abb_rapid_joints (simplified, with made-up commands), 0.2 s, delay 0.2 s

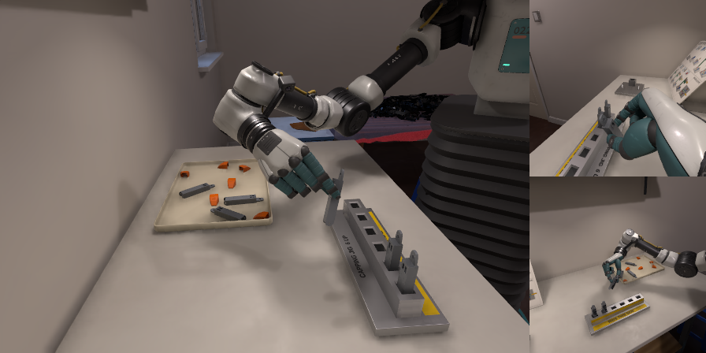R joints 51 27 68 90 -94 -22, 594 -220 130, -22 69 -69, 74 58 34, 5, tips 15 33 124, 16 60 125, 7 45 63, -10 43 56, -22 42 51. Torso joints 269. Base. Camera 993 -53 366, -72 -53 -44, -58 82 -4
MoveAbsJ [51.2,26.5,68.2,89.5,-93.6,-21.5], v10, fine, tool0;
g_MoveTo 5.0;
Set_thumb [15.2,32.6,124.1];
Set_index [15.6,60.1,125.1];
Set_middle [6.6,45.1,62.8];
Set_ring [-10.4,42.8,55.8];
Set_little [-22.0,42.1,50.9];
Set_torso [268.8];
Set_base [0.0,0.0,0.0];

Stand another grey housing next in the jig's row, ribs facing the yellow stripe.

MoveAbsJ [54.8,16.5,62.4,80.0,-100.7,-4.5], v200, fine, tool0;
g_MoveTo 0.0;
Set_thumb [16.1,40.5,121.8];
Set_index [16.5,51.7,122.3];
Set_ring [-10.6,42.5,55.9];
Set_little [-21.4,41.4,51.0];
Set_base [0.1,0.2,0.0];
